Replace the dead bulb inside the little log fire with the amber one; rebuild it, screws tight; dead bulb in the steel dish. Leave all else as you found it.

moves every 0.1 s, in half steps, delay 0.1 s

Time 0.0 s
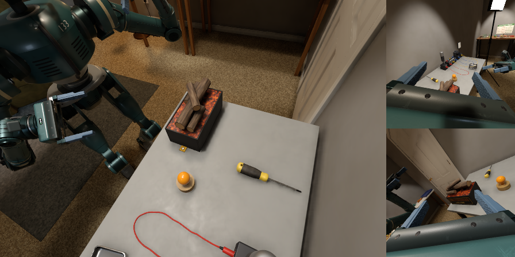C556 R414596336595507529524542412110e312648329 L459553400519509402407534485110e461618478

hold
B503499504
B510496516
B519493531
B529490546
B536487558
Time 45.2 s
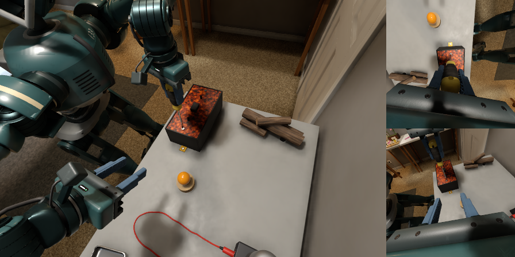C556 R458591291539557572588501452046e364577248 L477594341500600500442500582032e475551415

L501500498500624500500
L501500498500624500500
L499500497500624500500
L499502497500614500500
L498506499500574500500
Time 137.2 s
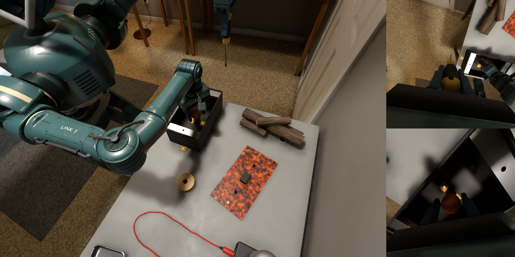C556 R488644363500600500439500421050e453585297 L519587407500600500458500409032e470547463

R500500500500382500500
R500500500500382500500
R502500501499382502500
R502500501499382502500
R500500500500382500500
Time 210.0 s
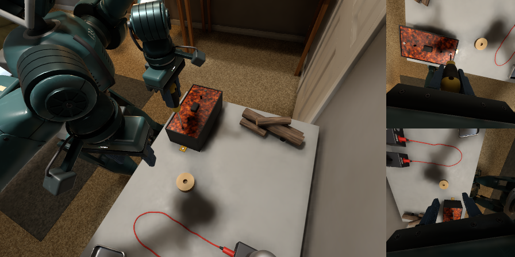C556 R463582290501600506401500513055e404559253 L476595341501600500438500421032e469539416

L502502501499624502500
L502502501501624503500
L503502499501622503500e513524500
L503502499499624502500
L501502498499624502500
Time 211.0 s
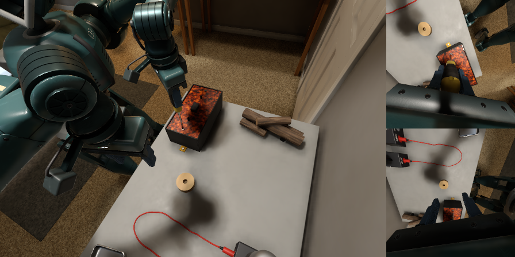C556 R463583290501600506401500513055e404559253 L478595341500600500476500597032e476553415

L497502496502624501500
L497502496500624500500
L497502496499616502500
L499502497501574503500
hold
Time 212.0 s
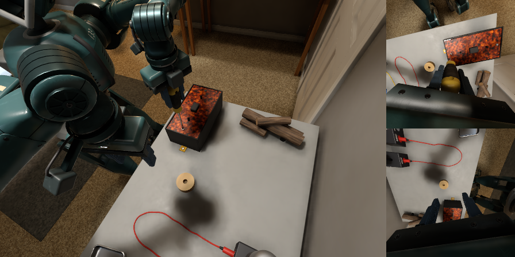C556 R463582290501600506401500513055e404559253 L477595340500600500577500564032e477557414

L500488500500490500500
L500488500500450500500
L501494503500404500500
L501500503500382500500
L503500504500376500500e494476508
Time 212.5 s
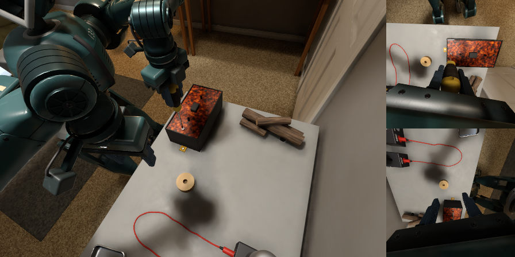C556 R463582290501600506401500513055e404559253 L477594340500600500540500592032e476554414

L501498503500378500500
L499498502500378500500
L499500502501376498500
L498500504501378498500
L496500503500378500500
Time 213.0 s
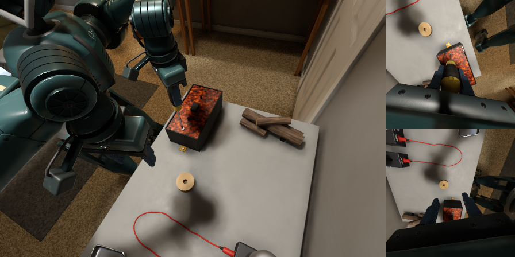C556 R463583290501600506401500513055e404559253 L477594341500600500428500569032e474548415

L496500503500376500500e487472504
L497498501500376500500
L497498501501376498500
L498500499501378498500
L496500498500378500500
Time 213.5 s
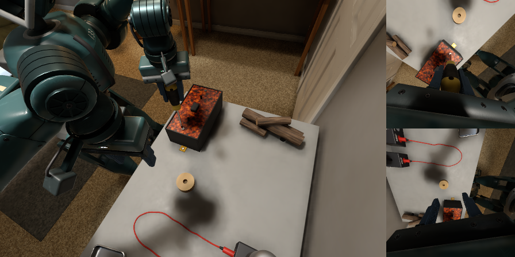C556 R463582290501600506401500513055e404559253 L477594341500600500403500475032e470541416

L496500498500378500500e479468496
L498500499500376500500
L499498497501376498500
L499498497501376498500
L502500496501376498500
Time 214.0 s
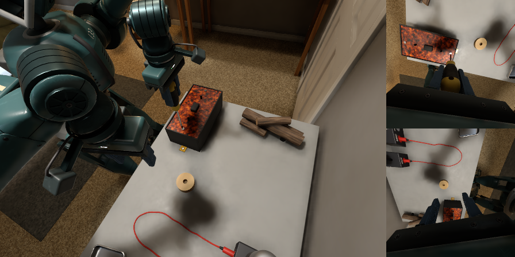C556 R463583290501600506401500513055e404559253 L476594341500600500491500400032e465534415

L502500496500378500500
L501498498500378500500e468472488
L501500498500384500500
L501506498500426500500
L500512500500480500500
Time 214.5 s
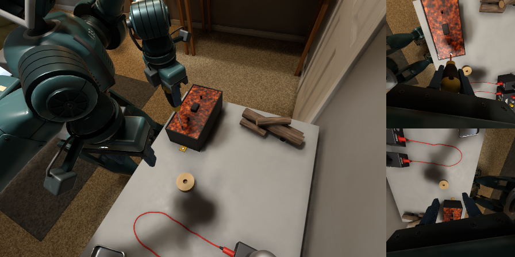C556 R463583290501600506401500513055e404559253 L476594340500600500576500435032e458528412

L499510502500546500500
L497504501500596500500
L499502502499618502500
L499502502499624502500
L500502504499624502500
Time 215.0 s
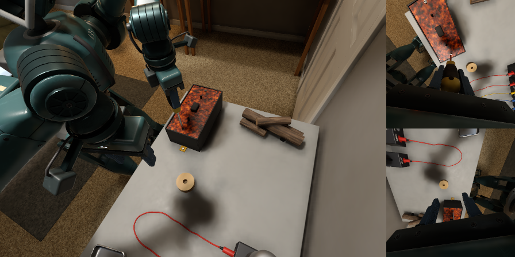C556 R463582290501600506401500513055e404559253 L476596340500600500512500401032e464533414

L500502504499624502500e524526510
L501502503499624502500
L501502503499622502500
L502502501499622502500
L502502501501622503500
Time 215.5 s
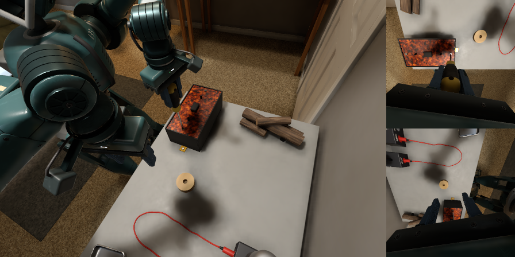C556 R463583290501600506401500513055e404559253 L476596341501600500422500437032e470541416

L502502501499624502500
L502502501499624502500e515524501
L503502499499624502500
L501502498501624503500
L501502498501624503500
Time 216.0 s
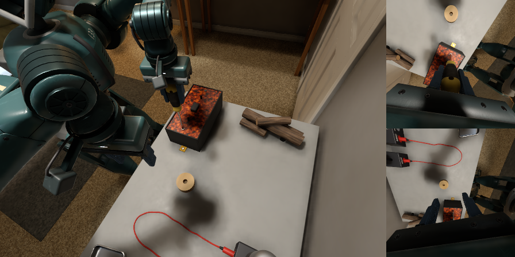C556 R463582290501600506401500513055e404559253 L477596341501600500409501542032e474548416

L501502498499622502500
L501502498499622502500
L499502497501624503500e505518494
L500502496501624503500
L497502496500624500500
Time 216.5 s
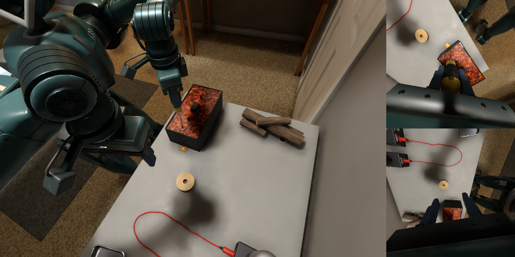C556 R463583290501600506401500513055e404559253 L478596341500600500509500600032e476553415

L497502496499624502500
L497502496499616502500
L498502499501572503500
L498502499499528502500
hold
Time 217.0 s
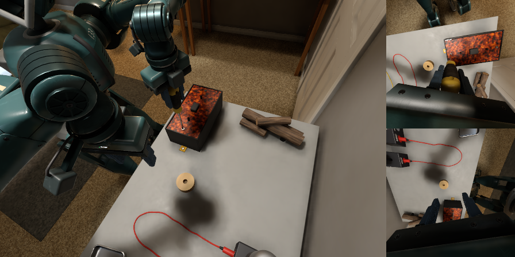C556 R463583290501600506401500513055e404559253 L477596340500600500577500564032e477557414

hold
L500496500
L500488500500490500500
L499488502500450500500
L499494502500404500500e494480503
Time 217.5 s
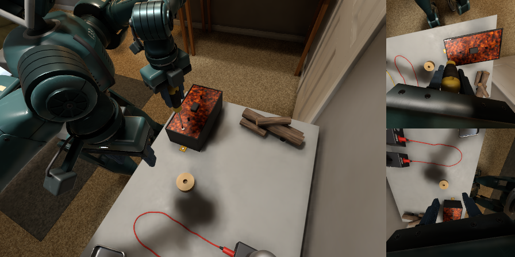C556 R463583290501600506401500513055e404559253 L477594340500600500567500574032e476556414

L501498503500380500500
L503498504500378500500
L501500503500378500500
L499500502500378500500
L499500502500376500500e491474504
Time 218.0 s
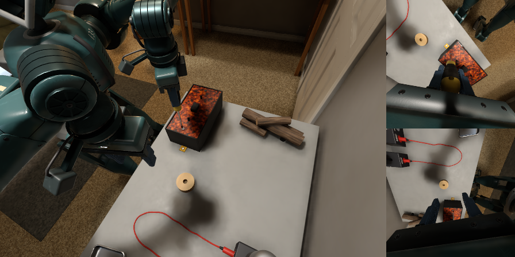C556 R463582290501600506401500513055e404559253 L477594341500600500464500593032e475551415

L499500502500378500500
L499498502501376498500
L497500501501376498500
L497500501500378500500
L497500501500376500500e484470501
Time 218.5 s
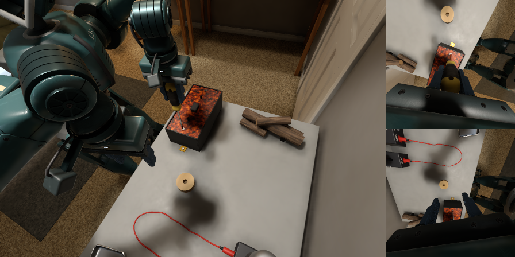C556 R463583290501600506401500513055e404559253 L477594341500600500400500508032e472544416

L497498501500378500500
L496498498501376498500
L496500498501378498500
L499500497500376500500
L499500497500378500500
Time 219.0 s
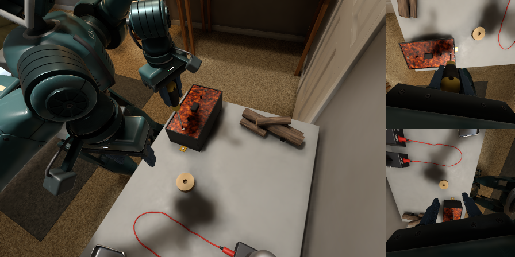C556 R463583290500600506401500513055e404559253 L476594341500600500449500414032e467537416

L501498498500376500500e472468492
L501498498501376498500
L501498498501378498500
L501500498500378500500
L501500498500384500500
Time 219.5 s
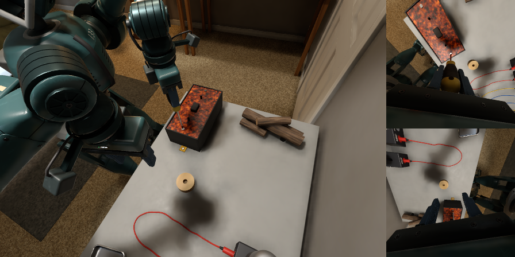C556 R463583290500600506401500513055e404559253 L476594340500600500555500416032e460530413

L501506498500428500500
L500512500500480500500
L500512500500544500500
L499504502500594500500
L499502502500620500500
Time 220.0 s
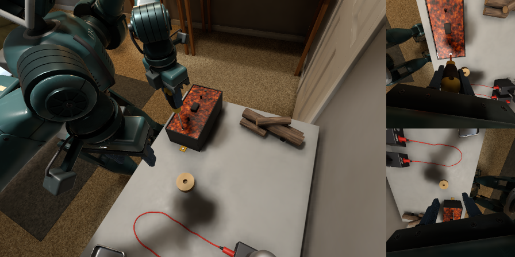C556 R463582290501600506401500513055e404559253 L476596340500600500554500416032e461530413

L500502504499626502500e528526512
L501502503499624502500
L501502503500622500500
L501502503500624500500
L501502503499624502500
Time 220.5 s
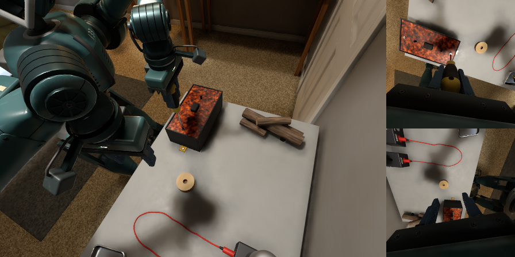C556 R463583290501600506401500513055e404559253 L476596341501600500448501415032e468538415

L502502501499624502500
L502502501499624502500e519526503
L502504501499622502500
L502504501499624502500
L503504499499624502500
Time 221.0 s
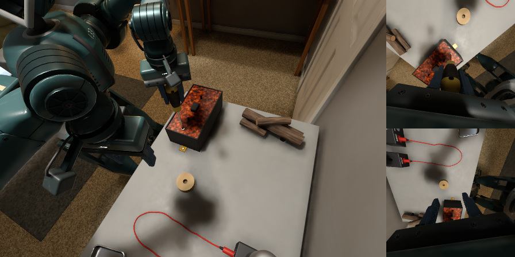C556 R463582290501600506401500513055e404559253 L477596341501600500400501509032e472545416

L501502498501624503500
L501504498501624503500
L501504498501624503500e507522495
L501504498501624503500
L499504497501624503500
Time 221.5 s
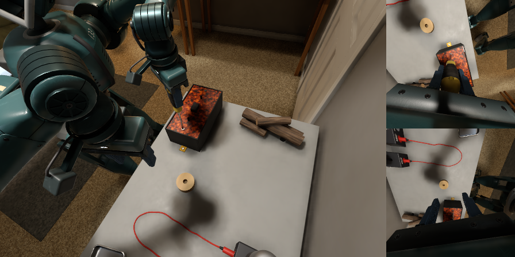C556 R463583290501600506401500513055e404559253 L478596341501600500476500597032e475551415

L499504497501624503500
L497504496501626503500
L497504496501622503500
L496504498501616503500
L498502499499574502500
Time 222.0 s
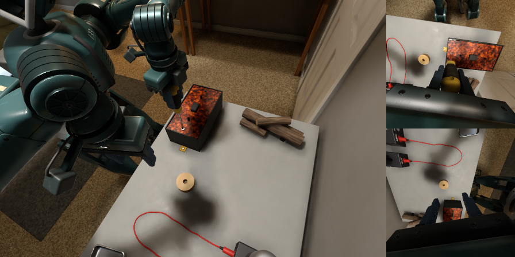C556 R463582290501600506401500513055e404559253 L477596340500600500573500568032e477557414

hold
hold
L498502499502500501500
hold
hold
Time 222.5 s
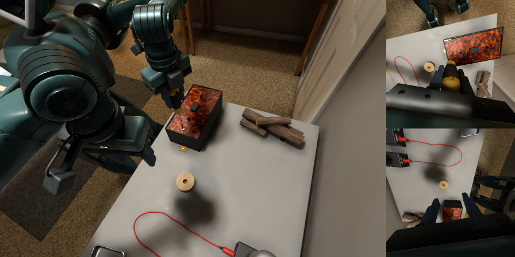C556 R463583290501600506401500513055e404559253 L477596340501600500577499564032e477557413

L499496502
L500488500499492502500
L499488502499450502500e495482504
L501494503500404500500e494476503
L501498503501382498500
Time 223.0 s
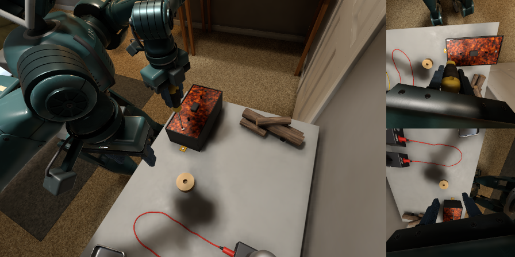C556 R463582290501600506401500513055e404559253 L477594340500600500550500587032e476554414

L501500503500378500500
L501500503500376500500
L501500503500376500500
L499498502500378500500
L498498504500378500500e488470505
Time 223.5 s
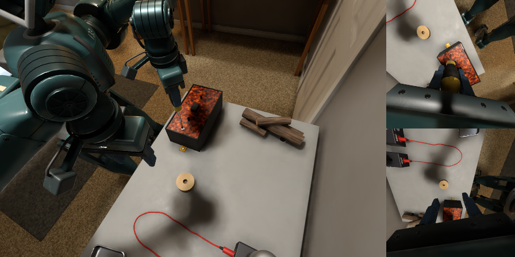C556 R463583290501600506401500513055e404559253 L477594341500600500444500583032e475550415

L499500502501378498500
L497500501501376498500
L496500500500378500500
L497498501500378500500
L497500501500376500500
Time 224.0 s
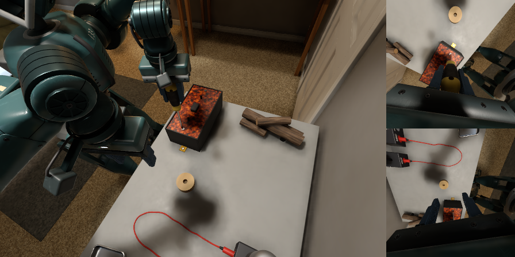C556 R463583290500600506401500513055e404559253 L477594341500600500401500487032e471543416

L496500498501376498500
L496500498501378498500e478468495
L498498499500376500500
L501498498500376500500
L501500498500378500500
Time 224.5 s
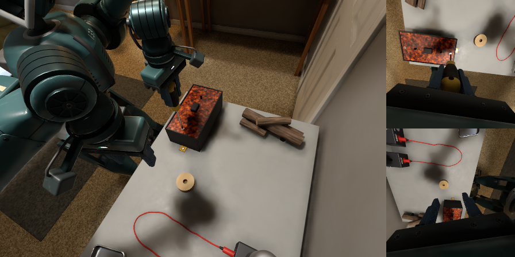C556 R463582290500600506401500513055e404559253 L476594341500600500480500402032e466536415

L499500497501376498500
L499500497501378498500e468468488
L502498496500378500500
L502500496500384500500
L501506498500426500500
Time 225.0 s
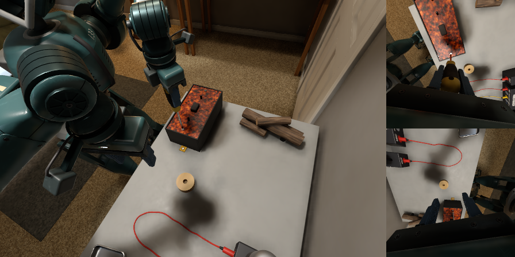C556 R463583290500600506401500513055e404559253 L476594340500600500570500429032e459528412

L500512500500476500500
L499510502500530500500
L499504502500568500500
L499502502500586500500
L499502502500590500500
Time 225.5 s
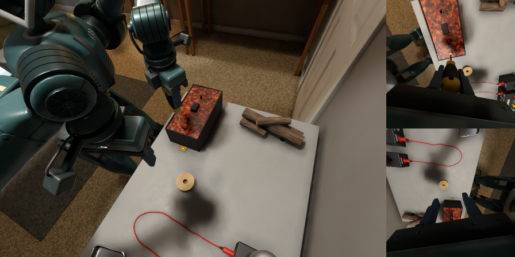C556 R463582290501600506401500513055e404559253 L476596340500600500548500412032e461531413

L501502503499588502500
L501502503499582502500
L499502502500552500500
L500502500500520500500
hold
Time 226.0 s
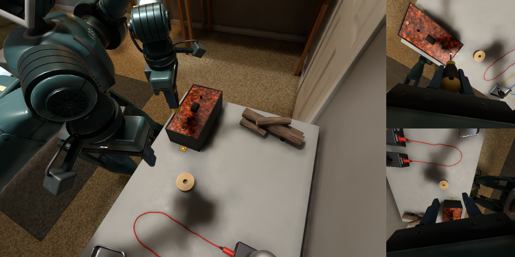C556 R463582290501600506401500513055e404559253 L476596341500600500495500400032e465535415

hold
L500502500500526500500
L499502502500552500500
L499502502500562500500e509510505
L499502502499564502500
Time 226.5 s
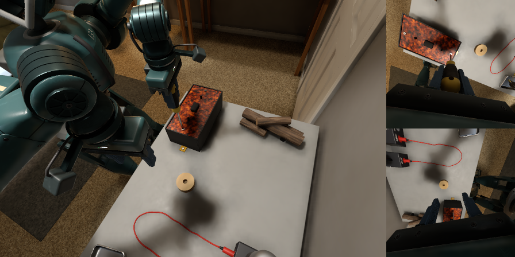C556 R463583290501600506401500513055e404559253 L476596341501600500466500406032e467536415

L500502500499566502500
L502502501499564502500
L502502501499566502500
L500502500499564502500
L500502500500550500500
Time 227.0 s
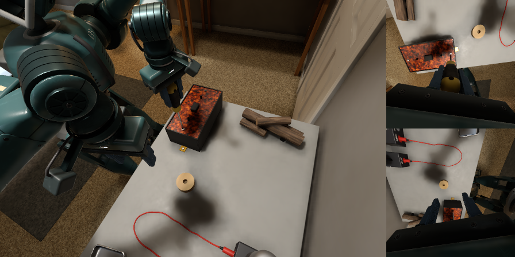C556 R463582290501600506401500513055e404559253 L477596341500600500420500440032e470540416

L500500500500482500500
hold
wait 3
L500494500
L500486500500498500500
L500474500
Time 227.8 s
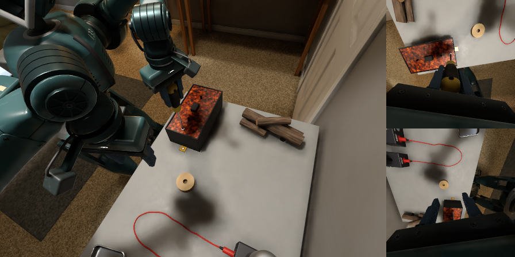C556 R463583290500600506401500513055e404559253 L477596341500600500425500434032e470540416

L500462500498500499500
L496454498485510499500
L494478495472524501500
L497496494463534501500
R503500508 L495510493457538500500
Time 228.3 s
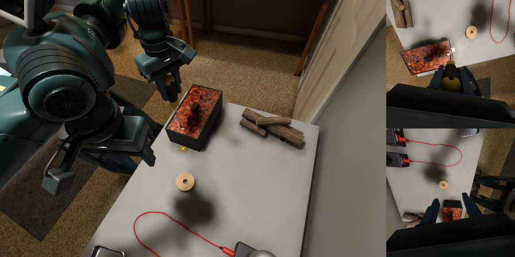C556 R463583290501600506401500513055e404559253 L476589340500599486418492444032e472540425

R511494544e519476515 L493514492454538497500
R520486583e539458529 L493514492454538494500
R525482603e556456540 L495514493454536489500
R527484604e555452546 L495514493453534487500
R525492596e545452548 L495512493452534484500
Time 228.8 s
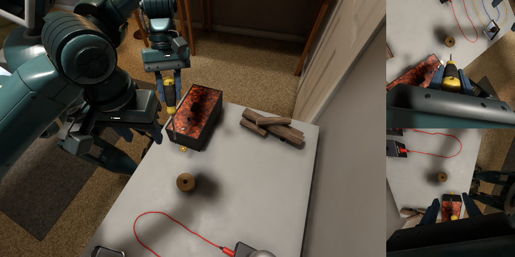C556 R467580307500600506401500512055e414549261 L475592338494585448404482481032e479554443

R519502584e539464543 L494510495453532482500
R513514570 L494510495452528480500
R510522555 L494508495455524479500
R504516531 L495504497472514485500
L498500499489506494500
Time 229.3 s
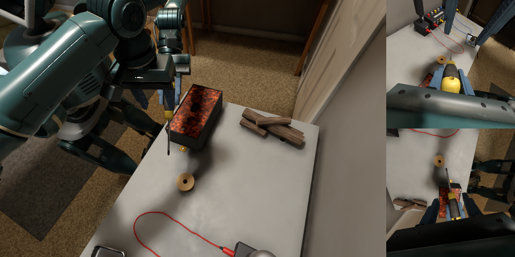C556 R472582327500600506401499512055e422544269 L473595337490558419401499511032e480570456

hold
hold
L500500500
hold
hold
R501524512498500499500
